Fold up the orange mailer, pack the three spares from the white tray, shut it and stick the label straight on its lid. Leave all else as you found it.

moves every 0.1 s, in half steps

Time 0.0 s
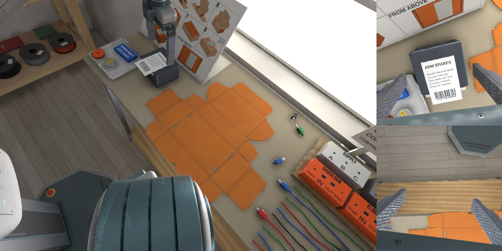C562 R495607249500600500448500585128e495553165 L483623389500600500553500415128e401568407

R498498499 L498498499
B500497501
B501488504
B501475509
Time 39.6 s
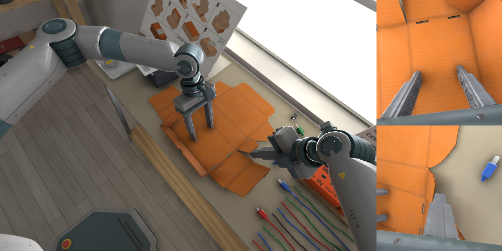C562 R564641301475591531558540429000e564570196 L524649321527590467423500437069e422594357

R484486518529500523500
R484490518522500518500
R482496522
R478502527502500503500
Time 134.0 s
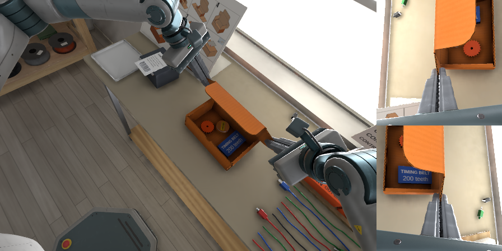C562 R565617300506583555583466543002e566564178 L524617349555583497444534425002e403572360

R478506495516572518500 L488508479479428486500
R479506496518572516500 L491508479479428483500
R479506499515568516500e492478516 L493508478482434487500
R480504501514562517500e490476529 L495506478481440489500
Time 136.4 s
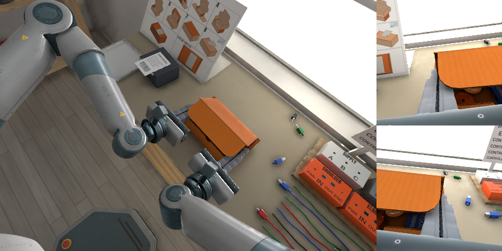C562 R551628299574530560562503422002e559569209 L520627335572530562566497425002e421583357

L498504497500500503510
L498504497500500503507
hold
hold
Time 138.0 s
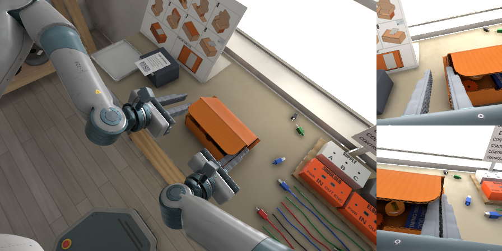C562 R551627299574531560562502422002e559568209 L508618335568548556562504421028e409572358

L482436516487546564510
L500442500493558559500
L510448490495566552511
L514454486496572547500
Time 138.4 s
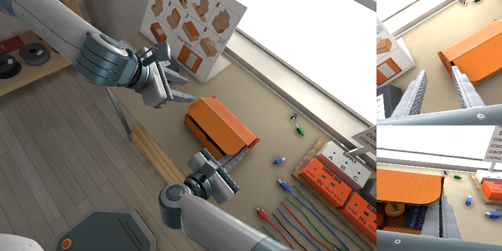C562 R551628299574531560562502422002e559569209 L508609336561572532529517406049e394558357

L518458481495576542511
L524462476493578539500
L533472464490578536512
L544484452487578536500
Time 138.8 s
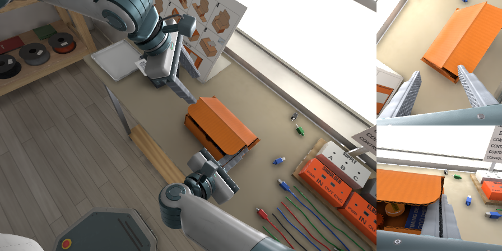C562 R551628299574531560562502422002e559569209 L512604332550586503482514403072e396556356

L557498437483578536512e631514478
L569510422479578537500e662520463
L574520413473576534507e678534451
L574528410471574531500e682548437
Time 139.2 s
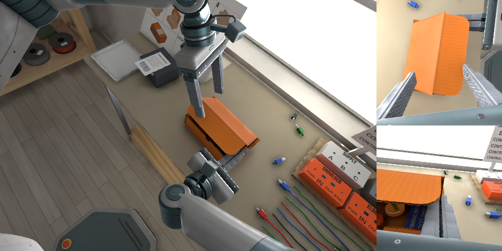C562 R551628299574530560562502422002e559568209 L524606320525593473440493420091e420559351

L557536421472560522482e649554443
L529548444482538512500
R499500498500500500510 L505544468
R499500498500500500507 L494530487
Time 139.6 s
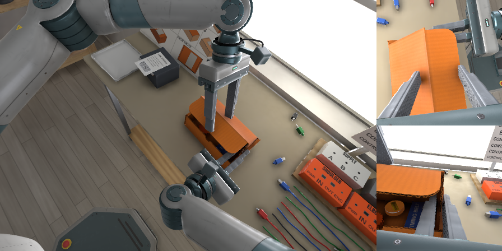C562 R551628299574531560563502422011e559568209 L529613311510591459425480437073e438566344

L495512497500500500500
hold
R499496498500500500508
hold
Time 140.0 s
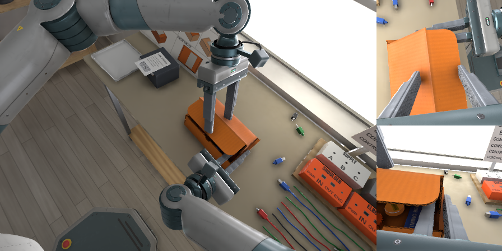C562 R551628299574531560562502422016e559569209 L529614311510591459425480437073e438567345

hold
hold
R491494492
R477488480500498500500
R464482470499498498500
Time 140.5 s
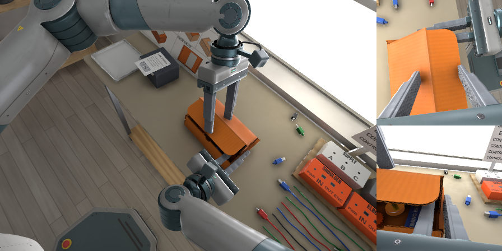C562 R550627298574531560563502422016e559568209 L529614311510591459425480437073e438567345

R456478464e495486504
R481474451491498507500e503466462
R525466432479498522500e520444384
R569468435467498542511
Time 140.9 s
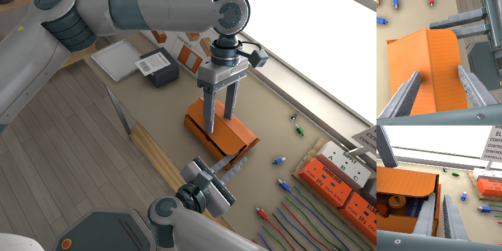C562 R547623290572536559564501423016e559563203 L529614311510591459425480437073e438567345

R592480465462494561500
R596492505462490571512e522488360
R590500539467486575500
R580502556470484572513
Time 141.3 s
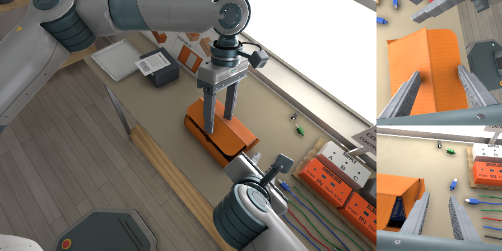C562 R563622288550572549565507424039e563558178 L529614311510591460425480437073e438567345

R568508563475486565500
R557510565478488559500
R545514564478490553513
R527520573478490546500
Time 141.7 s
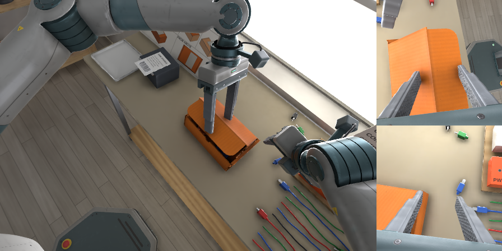C562 R574624298516591539565520427064e564562186 L529614311510591460425480437073e438567345

R504528586476492540500
R482534599476494531512
R466536599477496523500
R461536592480498516500
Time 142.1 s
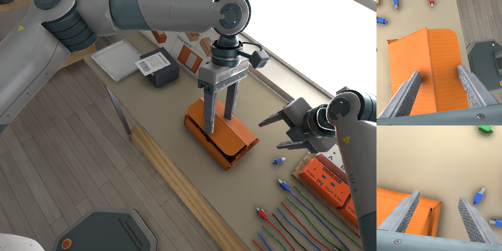C562 R574629314494596526564524427077e558569212 L529614311510591460425480437073e438567345

R450536588482498512504 L496498498
R429538587485498510500
R411538578489498506500
R412530550
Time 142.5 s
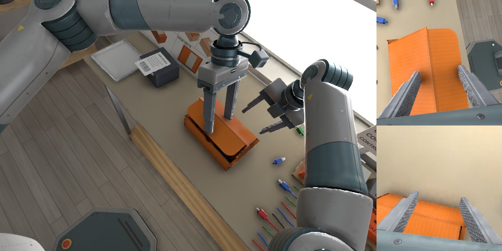C562 R564635329486598517563521425081e544575237 L529614311510591459425480437073e438567345

R429516520
R459506500
hold
hold
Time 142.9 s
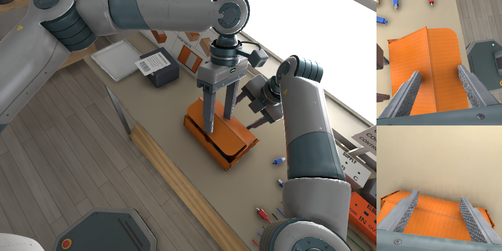C562 R555638331487598516563520425081e543575237 L529614311510591460425480437073e438567345

hold
L500500500507500492497
L503504500515500483500
L500514500524500473500
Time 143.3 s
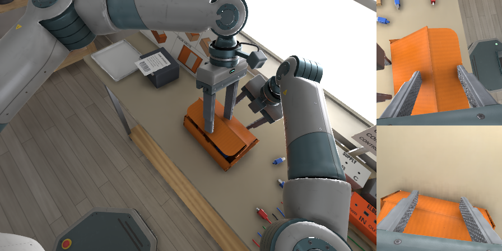C562 R555638331487598516563521425081e543576237 L529614311514592462424485436070e436567346

L498524497528500468503
L500528500526500469500e453498525
L505528503520500474500e464502519
L511524507517502479497
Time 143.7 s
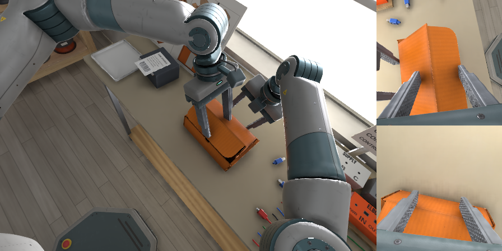C562 R555638331487598516563521425081e543576237 L530618312530592476424508435073e428566350

L512520508515502480491
L514514512512500486500
L516508513507500492490
L517502512507500492500
